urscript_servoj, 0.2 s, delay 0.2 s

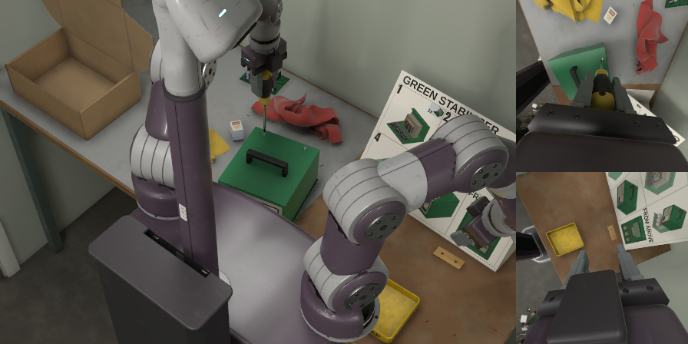R joints 27 6 63 81 51 40 -152, 428 -250 1099, 27 42 -87, 96 -19 21, 54. L joints 17 34 28 77 0 41 -118, 494 319 1096, 1 0 -100, 98 -19 1, 33. Torso joints 903. Base. Camera -528 -502 2313, 50 41 -76, 63 -77 0
servoj([0.4695, 0.0968, 1.1013, 1.4108, 0.8982, 0.6895, -2.6539]) # right
rq_move(108) # right
servoj([0.2941, 0.5972, 0.4801, 1.3464, 0.0020, 0.7096, -2.0609]) # left
rq_move(165) # left
set_torso([0.903])
set_base([0.000, 0.000, 0.0000])

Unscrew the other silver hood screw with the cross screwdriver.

servoj([0.2947, 0.6076, 0.4828, 1.3406, -0.0002, 0.7001, -2.0453]) # left
rq_move(255) # left
set_base([0.000, 0.000, -0.0001])
